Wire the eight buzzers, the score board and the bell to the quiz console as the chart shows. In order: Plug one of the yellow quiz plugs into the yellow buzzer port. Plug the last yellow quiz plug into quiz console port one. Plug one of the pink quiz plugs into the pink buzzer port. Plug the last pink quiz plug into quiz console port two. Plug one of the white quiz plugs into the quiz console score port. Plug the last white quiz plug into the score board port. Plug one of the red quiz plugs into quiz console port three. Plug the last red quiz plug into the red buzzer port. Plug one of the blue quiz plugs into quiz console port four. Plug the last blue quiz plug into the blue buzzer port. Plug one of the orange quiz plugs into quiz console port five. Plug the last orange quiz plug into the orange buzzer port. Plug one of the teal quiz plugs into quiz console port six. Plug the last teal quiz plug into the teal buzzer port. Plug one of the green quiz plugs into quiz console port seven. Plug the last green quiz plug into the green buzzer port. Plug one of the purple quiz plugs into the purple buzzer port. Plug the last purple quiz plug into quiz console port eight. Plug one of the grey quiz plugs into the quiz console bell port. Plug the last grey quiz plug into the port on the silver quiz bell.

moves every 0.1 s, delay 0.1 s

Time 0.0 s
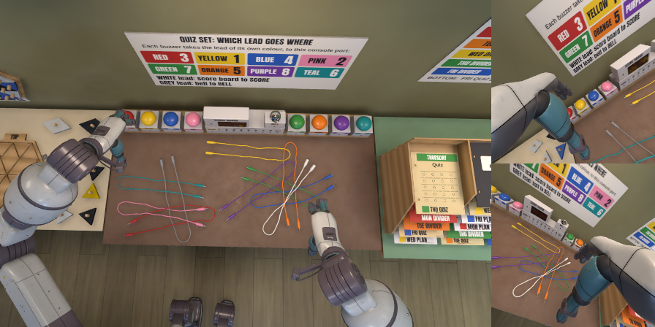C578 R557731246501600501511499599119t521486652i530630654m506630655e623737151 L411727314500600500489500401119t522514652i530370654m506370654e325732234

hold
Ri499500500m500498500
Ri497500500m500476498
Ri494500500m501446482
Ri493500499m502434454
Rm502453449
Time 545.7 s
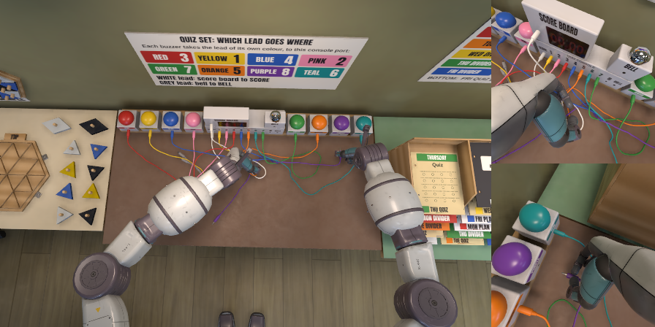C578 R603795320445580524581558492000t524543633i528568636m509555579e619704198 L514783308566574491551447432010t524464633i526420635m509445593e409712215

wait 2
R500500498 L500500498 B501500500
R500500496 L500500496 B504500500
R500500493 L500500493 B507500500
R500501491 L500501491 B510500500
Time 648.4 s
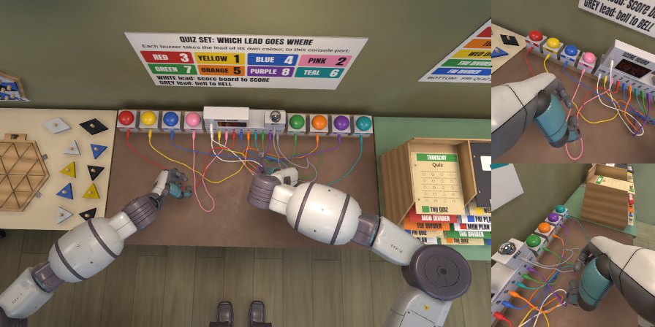C578 R530760298472589536596528504011t524536633i526580635m509554593e613678222 L453775287568574504547462420010t524464633i526420635m509445593e346702185

hold
hold
hold
hold
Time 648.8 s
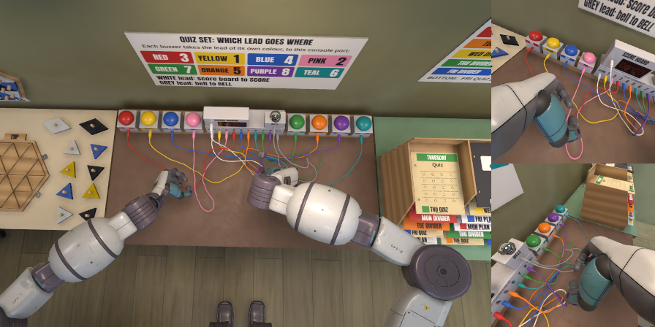C578 R530760298472589536596528504011t524536633i526580635m509554593e613678222 L453775287568574504547462420010t524464633i526420635m509445593e346702185

hold
hold
hold
hold
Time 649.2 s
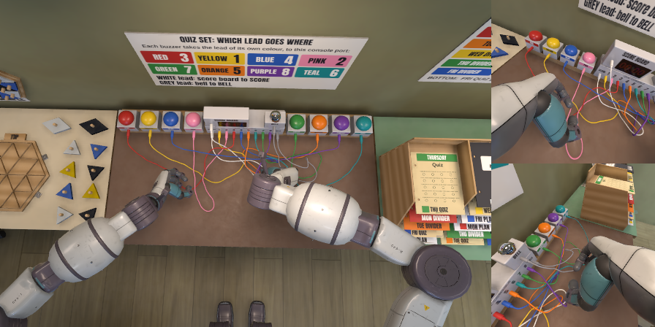C578 R530760298472589536596528504011t524536633i526580635m509554593e613678222 L453775287568574504547462420010t524464633i526420635m509445593e346702185

done
